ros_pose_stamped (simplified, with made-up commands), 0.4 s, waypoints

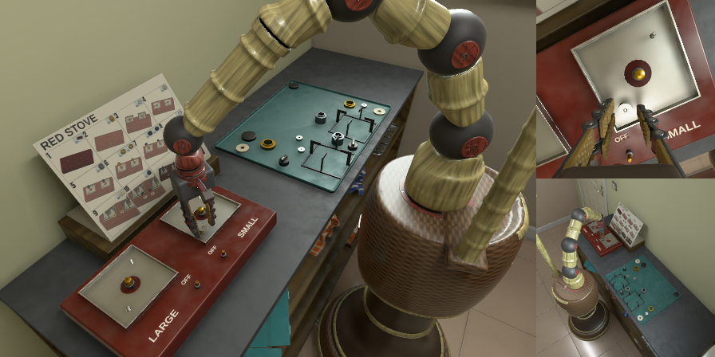R 596 241 107, 0 0 -100, -60 -80 0, 37. Base. Camera 235 768 816, 24 -70 -67, -95 -31 -2
pose: {position: {x: 0.5958, y: 0.2411, z: 0.1075}, orientation: {x: 0.949, y: -0.316, z: 0.001, w: 0.002}}
gripper: {position: 0.0367}
base: {forward: 0.0000, left: 0.0000, turn_left: 0.000}

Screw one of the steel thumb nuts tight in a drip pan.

pose: {position: {x: 0.5961, y: 0.2405, z: 0.1071}, orientation: {x: 0.990, y: 0.142, z: 0.001, w: 0.002}}
base: {forward: 0.0002, left: 0.0001, turn_left: 0.000}
